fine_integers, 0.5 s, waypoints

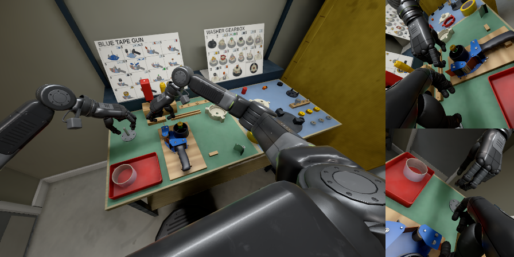R 492 -55 132, 1 4 -100, 10 99 4, 27, tips 17 18 107, 16 76 108, 6 44 74, -10 40 66, -21 39 60. L 482 99 156, 0 0 -100, -20 98 0, 38, tips 15 -20 124, 24 -73 126, 6 -73 125, -10 -40 66, -21 -39 60. Base. Head -22 51. Camera 68 -29 578, 58 -24 -78, -38 -93 0
49228,-5479,13227,1614,31336,554,2663,1666,1794,10667,1628,7561,10766,613,4353,7402,-990,4038,6611,-2130,3915,5954,48175,9916,15619,3135,-31236,-23,3795,1481,-2019,12435,2365,-7327,12557,618,-7302,12517,-995,-4007,6633,-2130,-3931,5964,0,0,0,-3876,8846

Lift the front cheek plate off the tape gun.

48808,-5583,9225,1278,31364,660,2682,1664,1772,10666,1622,7544,10772,660,4370,7396,-998,4056,6531,-2154,3927,5927,48184,9942,15610,3134,-31234,-26,3817,1488,-2060,12473,2381,-7317,12582,615,-7322,12522,-1028,-4037,6550,-2133,-3934,5923,1,11,0,-3809,8828
